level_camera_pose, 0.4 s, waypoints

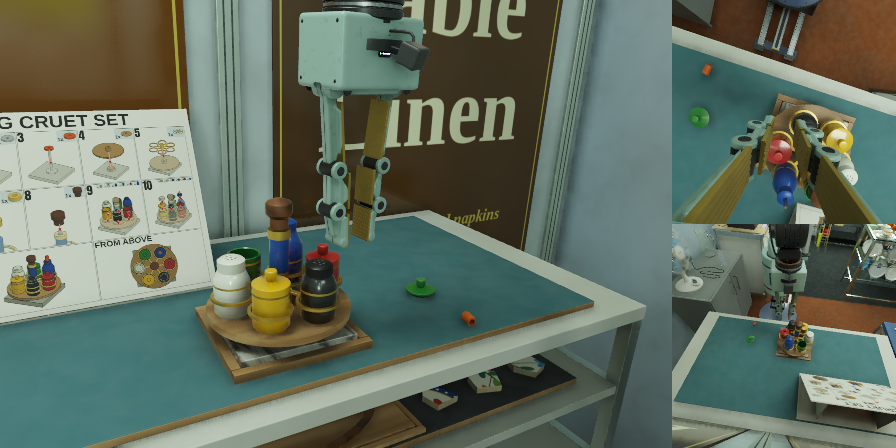R 25 204 621, -1 100 0, -79 -1 -61, 29. Camera 381, 1 32 95, 100 -3 0
R506551405499600500421499439029

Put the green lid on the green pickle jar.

R530568434500600500421500439029
